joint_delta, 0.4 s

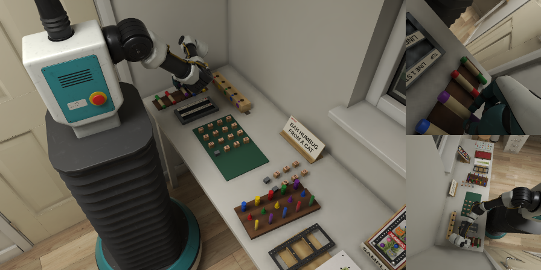R joints 8 38 76 76 -86 -112, 382 -397 807, 23 1 -97, -11 99 -2, 3, tips 15 34 124, 16 60 125, 6 44 69, -10 40 61, -21 38 55. Torso joints 440. Base. Camera -881 -93 1850, 65 -20 -74, -36 -93 -7

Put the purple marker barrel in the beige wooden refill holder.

R372613612515717697497t502513496i502488496m500500500r500500500l501500500 B500500500
